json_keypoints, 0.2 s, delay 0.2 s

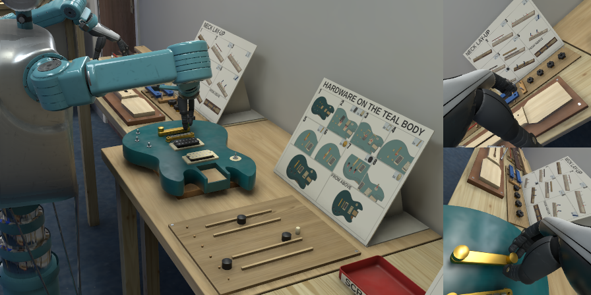R 501 -60 943, -2 -2 -100, 62 79 -2, 22, tips 15 28 124, 24 65 125, 7 65 125. L 420 318 1049, 0 0 -100, -100 0 0, 96, tips 15 12 123, 21 -106 124, 4 -106 125. Base. Camera -294 -1509 1612, 49 77 -41, 85 -53 1
{"right": {"points": [502.8, -58.1, 1062.9, 488.1, -76.6, 943.4, 513.9, -43.6, 942.4], "thumb": [15.3, 28.3, 124.4], "index": [23.9, 65.1, 125.4], "middle": [6.6, 65.2, 125.4]}, "left": {"points": [419.7, 318.5, 1168.6, 362.1, 318.4, 1048.4, 478.1, 318.3, 1048.8], "thumb": [15.2, 12.0, 123.1], "index": [21.2, -105.7, 124.2], "middle": [4.1, -106.2, 125.3]}, "base": [0.0, 0.0, 0.000]}

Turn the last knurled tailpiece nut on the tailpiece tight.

{"right": {"points": [503.1, -57.6, 1063.2, 500.8, -80.3, 943.5, 504.8, -38.8, 942.9], "thumb": [15.5, 28.4, 124.4], "index": [23.8, 65.0, 125.4], "middle": [6.9, 65.5, 125.4]}, "left": {"points": [420.0, 318.4, 1168.5, 362.3, 318.3, 1048.3, 478.3, 318.2, 1048.7]}}
